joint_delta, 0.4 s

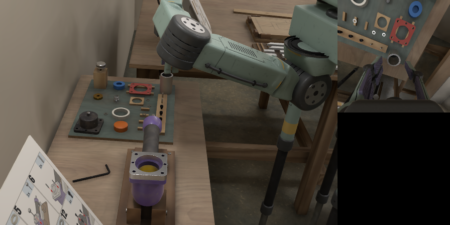R joints -3 110 79 113 67 92 68, 460 -360 115, 0 0 -100, 0 -100 0, 57. Torso joints 582. Camera 898 758 666, -32 -79 -52, -94 34 6

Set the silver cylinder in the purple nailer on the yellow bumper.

R498492510508512490499500
